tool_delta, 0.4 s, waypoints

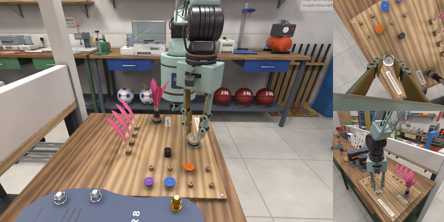R 100 348 521, 0 100 0, -79 0 61, 41. Camera 411, 0 46 89, 100 0 0

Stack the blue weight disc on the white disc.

R655468498500500500497
